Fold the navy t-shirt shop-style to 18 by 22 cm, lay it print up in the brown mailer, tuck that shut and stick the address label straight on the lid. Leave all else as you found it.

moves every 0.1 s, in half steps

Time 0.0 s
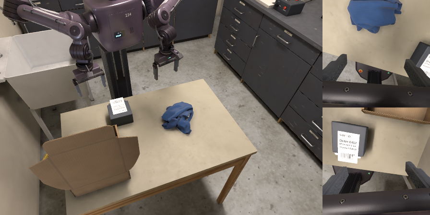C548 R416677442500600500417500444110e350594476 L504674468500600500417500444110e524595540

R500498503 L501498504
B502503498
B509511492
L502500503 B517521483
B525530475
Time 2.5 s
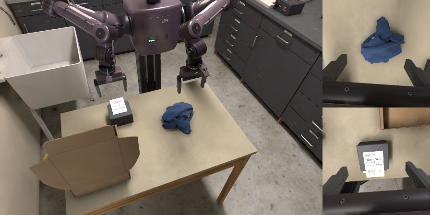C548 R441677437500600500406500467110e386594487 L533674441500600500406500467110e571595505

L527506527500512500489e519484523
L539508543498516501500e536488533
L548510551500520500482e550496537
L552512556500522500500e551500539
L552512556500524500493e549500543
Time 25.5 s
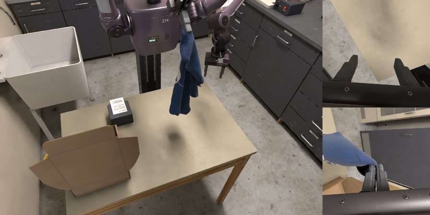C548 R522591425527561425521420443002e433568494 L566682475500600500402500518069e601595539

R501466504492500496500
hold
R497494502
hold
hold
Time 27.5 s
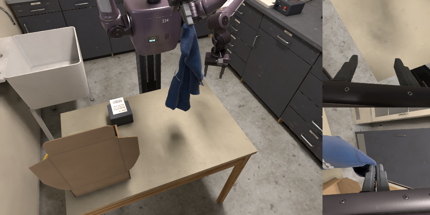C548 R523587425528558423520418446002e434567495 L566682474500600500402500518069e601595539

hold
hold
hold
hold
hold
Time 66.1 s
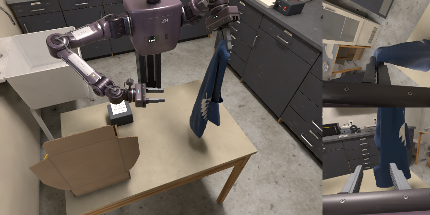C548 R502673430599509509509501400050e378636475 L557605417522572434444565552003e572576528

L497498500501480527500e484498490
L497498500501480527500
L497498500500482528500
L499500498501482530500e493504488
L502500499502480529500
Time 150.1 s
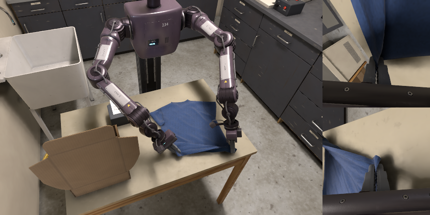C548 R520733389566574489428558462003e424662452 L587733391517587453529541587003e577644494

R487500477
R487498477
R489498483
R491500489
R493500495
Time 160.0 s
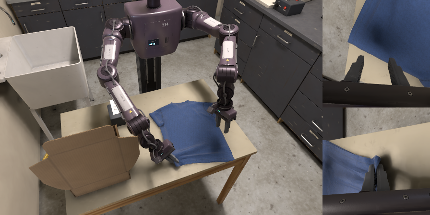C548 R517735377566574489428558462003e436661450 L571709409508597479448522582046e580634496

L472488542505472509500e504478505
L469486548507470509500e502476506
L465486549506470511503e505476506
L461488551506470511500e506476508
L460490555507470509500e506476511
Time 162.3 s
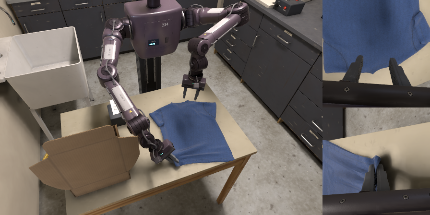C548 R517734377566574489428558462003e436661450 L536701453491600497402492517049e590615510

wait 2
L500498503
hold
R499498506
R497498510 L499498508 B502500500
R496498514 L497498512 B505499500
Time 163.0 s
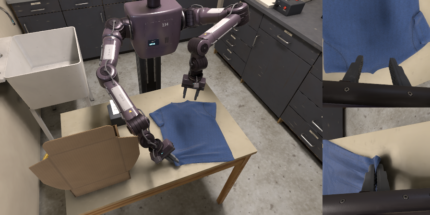C548 R517734378566574489428558462003e435661450 L536701453491600496402492517049e590615509

R495498517 L497500515 B507499501
R495500519 L495500517 B509499501
R494500525 L495498522 B511499501
R493496526 L494498525 B512499500
R492496529 L494500528 B513498501
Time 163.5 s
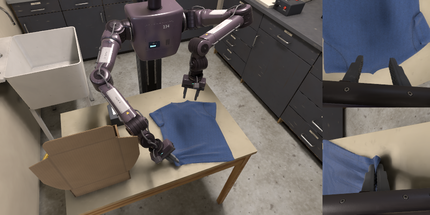C548 R517734378566574489428558462003e429662446 L536701453491600496402492517049e593615506

R492498532e474498503 L492500532500502500500 B514498501
R492498532 L491498530 B515498501
R491498530 L492498529 B515498501
R489500532 L494500531 B515498501
R491498530 L494500531 B515499501
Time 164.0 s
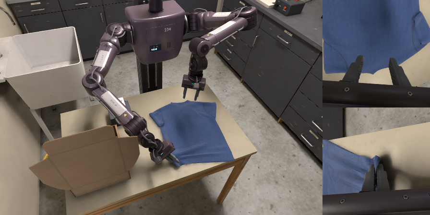C548 R517734378566574489428558462003e421663439 L536701452491600496402492518049e598615501

R492498529 L492498529 B514499500
R496498527 L494498525 B512499501
R493498523 L495498522 B510498501
R493498521 L496498521 B509499501
R495498517500502500500 L495498517e500494503 B507499500
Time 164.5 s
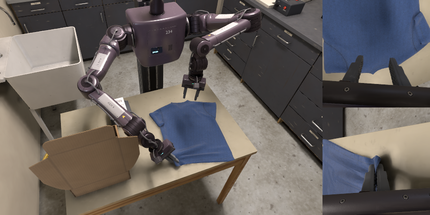C548 R517734378566574489428558462003e417664435 L536701452491600496402492517049e601616497

R499498511 L499500511 B505499500
L499500508
hold
L500498503
hold
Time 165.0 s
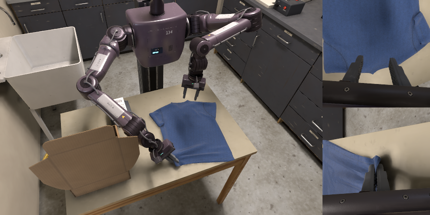C548 R517734378566574489428558462003e417664434 L536701453491600496402492517049e601615496

hold
hold
L494502502500508500500
L488504504497518500500
L482506504494528499500
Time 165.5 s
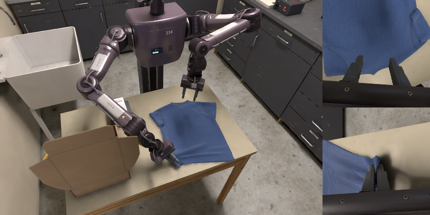C548 R517734378566574489428558462003e417664434 L534702453491600496404492526049e601615495

L478508505494534499500
L475510504496536498500
L475510504496536498497
L477510503496536501497
L478510505496538501500e486496488
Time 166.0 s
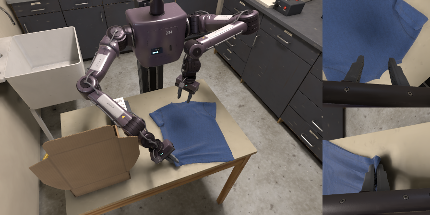C548 R517734377566574489428558462003e417664434 L527705453490599495419495558046e597615491

L478510505494538499500
L478508505494536499500
L478508505496536498500
L478510505496536498500
L478510505496536501497
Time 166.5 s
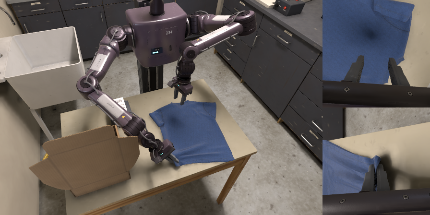C548 R517734377566574489428558462003e417664434 L521708454490599495444498583046e592614487

L480508503496538501500
L481508505494538499500e484494490
L481510505494536499500e481494489
L481510505494536499500
L481508502494536499500
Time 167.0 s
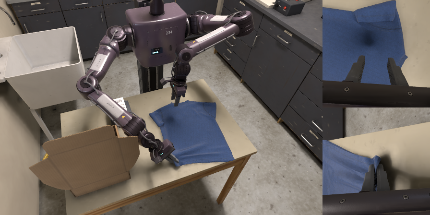C548 R517734377566574489428558462003e417664434 L515711454488599494477503597043e588613484

L482508504497536500500
L482508504497536500497
L484508502494536499500
L484508502494538499500
L485508504494538499500e484494492
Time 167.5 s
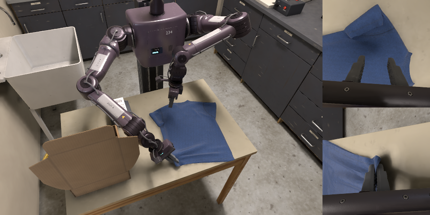C548 R517734377566574489428558462003e417664434 L510713454487599495513507599043e584613481

L485510504494536499500e481494492
L484510502494536499500
L481510502494536499500
L477512503494536499500
L474516503494536499497
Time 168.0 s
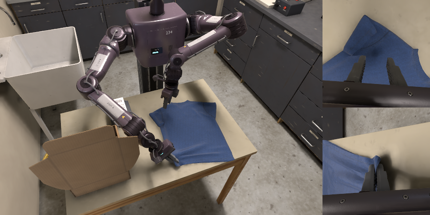C548 R517734377566574489428558462003e417664434 L505717454486599495546511588037e578613478

L473516501494536499500
L473516501494536499500
L476516501494538499500e470500488
L477516503494538499500e468498489
L478514502493536498500
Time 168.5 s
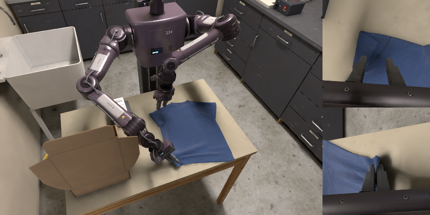C548 R517734377566574489428558462003e417664434 L497722454485599495574515565037e570613475

L480514501493536498497
L484514502494536499497
L487514503494536499500
L490514500494536499500
L493516501494534499500
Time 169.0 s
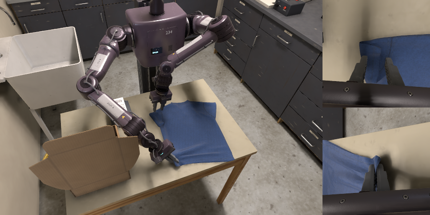C548 R517734377566574489428558462003e417664434 L493726453485599495592516535034e563613473

L494530502496522501500
L496544501e482526487
L498540501
L500526503
L501512502
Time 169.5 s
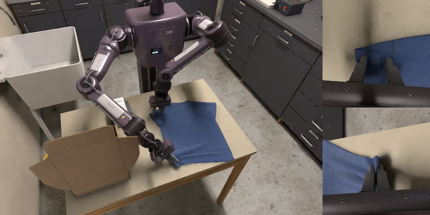C548 R517734377566574489428558462003e417664434 L492735453484599495594517529034e560618470

hold
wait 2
L500498503500500500495
L501500504
L502500503
hold
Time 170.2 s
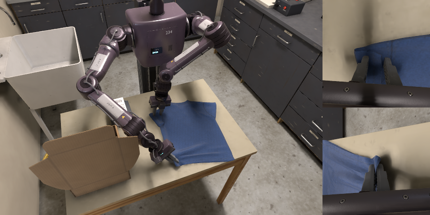C548 R517734377566574489428558462003e417664434 L492736453484599494594517529029e560619470

L501498502500500500497
hold
hold
hold
L501500502500500500496
L502500503
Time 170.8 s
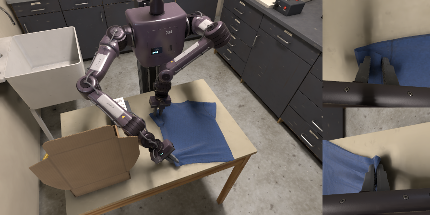C548 R517734377566574489428558462003e417664434 L492736453484599495594517529022e560619470

L501500504500500500497
hold
hold
hold
L501498502500500500496
L502500503
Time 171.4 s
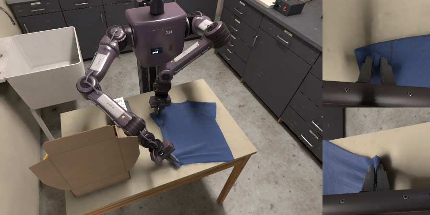C548 R517734377566574489428558462003e417664434 L492736453484599495594516529015e560619470

L502500503498500501493
L502500503498500501493
L504500502500500500495
hold
hold
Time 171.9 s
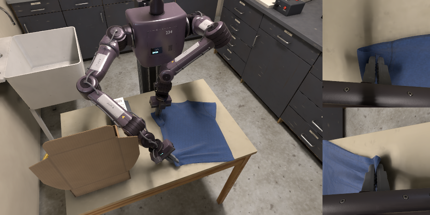C548 R517734377566574489428558462003e417664434 L493736454484599495594517529003e560619470

hold
hold
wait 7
L502486503
L504472502
L506468501
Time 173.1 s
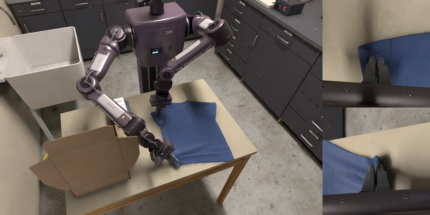C548 R517734377566574489428558462003e417664434 L493732453484599494594517529003e561617471

L507470502
L504470502
L504470502
L504482502
L502494503
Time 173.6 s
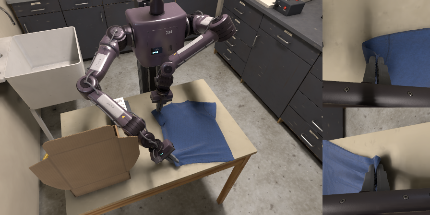C548 R517734377566574489428558462003e417664434 L494726453484599495594517529003e564613473

hold
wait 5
R501494502498500504500 L503490500497504500500
R501492502498500507500 L507478499496510501500
R504488502496500511500 L517468499494516502500e521472519
R506486501496500514500 L523462500492522503500e528468526
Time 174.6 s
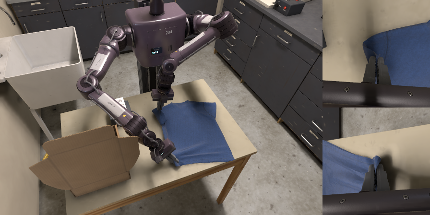C548 R517733377562577488425554461003e418662433 L496722453483598493596518521003e566609475

R507482499495502517500 L528462500492524503500e535472528
R509482498494502518500 L531466501494524505500e538476529
R510484500493500521500 L533470499494522505500
R511486501493502523500 L534474501494520502500
R515484503491502525500 L537478504494518502500
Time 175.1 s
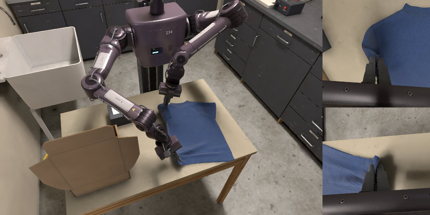C548 R520729376547586482416537460003e426657430 L505713452478597491597522499003e577602484

R517484502491500525500 L539480504494518502500
R518488503491502525500 L542484505492518503500
R517492505491502525500 L542488505494518502500
R517496505491500525500 L542496505497516502500
R515500503491502525500 L541504506497512502500
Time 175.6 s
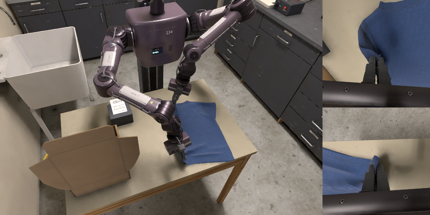C548 R524727377526593475410514458003e441652427 L516710453474596490595524482003e588600493

R514502504493502526500 L541510506496508501500
R515500506491502525500 L542514508496508501500
R515500506491502525500 L540516509497510502500e541530519
R512502506491500525500 L537518509497510502500e546544517
R511504504493500523500 L536522507497508500500e544546514
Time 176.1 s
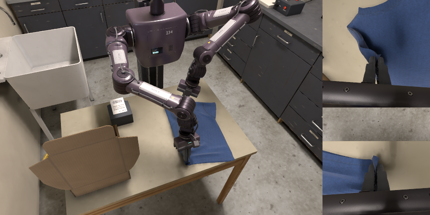C548 R528728377503594467409489459003e460649429 L527714455471595489593526473003e599606499

R511504504493502521500 L533526507497508500500e538546513
R509506505494502518500 L531530506497506500500e533544512
R507508505494500515500 L528532506498504501500e530548512
R507510505494500515500 L524536504498504501500e527552509
R505512503496500514500 L521538504497504500500e523550507
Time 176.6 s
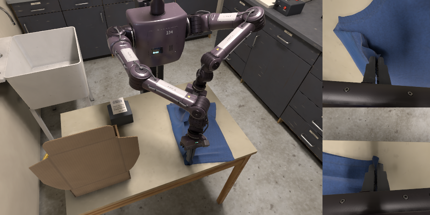C548 R532730378487591462412471461003e476649435 L536723456469594489591526467003e608619503

R505512503496500511500 L518538503499504498500e519548505
R501510504496500511500 L514534504500504500500e518546506
R498506504496500508500 L508526504e510536503
R497502502 L504516502497502500500e508524504
R495502504498502501500 L498508501
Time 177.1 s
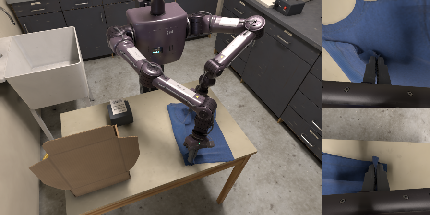C548 R533733378479589459415463462003e486651441 L540731457469594489590525465003e612629505

hold
R495498504 L498498501
hold
hold
hold
R494498502 L496498501
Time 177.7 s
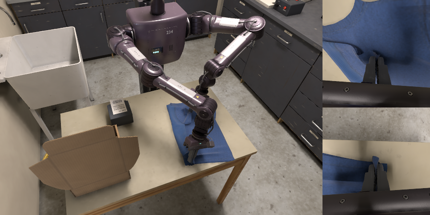C548 R533733378478589459415462463003e487652442 L540732457469594488590525464003e613630505

R491498502 L494498499
hold
hold
hold
hold
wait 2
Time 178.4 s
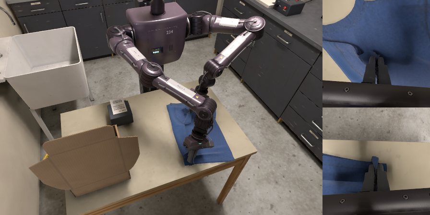C548 R533733378478589459415462463003e486652442 L540731456469594488590525464003e612630505

R497498502 L504500505
L506500508
R498496504 L509500508
L509500508
L503498508
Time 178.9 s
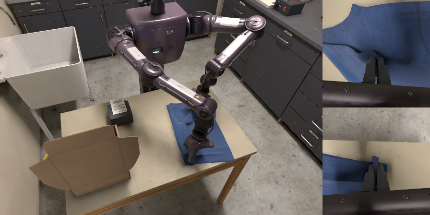C548 R533733378478589459415462463003e487651442 L542732458469594488590525464003e614630508

R495498504
hold
hold
R495498504500500500523 L498500501500500500527
hold
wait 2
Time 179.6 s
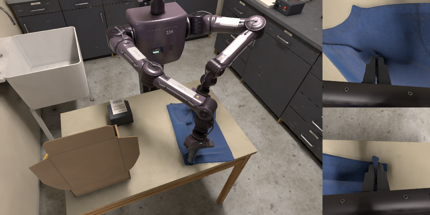C548 R533733378478589459415462463007e487651442 L542732458469594488590525465011e614630508

hold
hold
hold
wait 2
R503492508 L508492507
R512484511500500500506 L519484511500500500504
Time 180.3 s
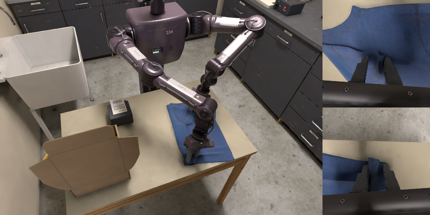C548 R534732378478589459415462463026e487651443 L543731459469594488590525464030e614630509

R515470519 L521470514
R517460525502498499508 L518458513502500499505
R511456527507492492500 L510452510505498491500
R505454529510486484500 L504452505508494481500
R500452528512486483500e437460456 L497450502509492480500
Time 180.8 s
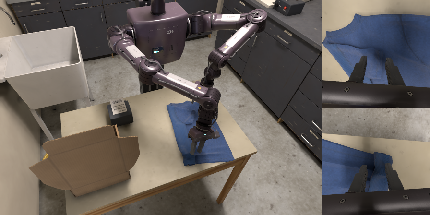C548 R539722385486591462416469457034e482645438 L548721461475597491592520467035e615624513

R496452531512488486500e449452471 L497450502508492481500e488478482
R499452534510488487500e457454481 L498452504508494484500e473458476
R499456531508490488500e463462486 L497456505507496487500e466446473
R496466521507492492500e475472491 L496466501504496489500
R494482515505496496500e488484497 L496480501
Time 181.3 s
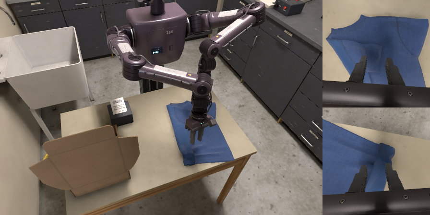C548 R538711392500595469418482446034e469634432 L547709462490599496596509474035e608613508

R498490507503498498500e497492500 L497490500500500497500
L498496501502500499500
hold
hold
hold
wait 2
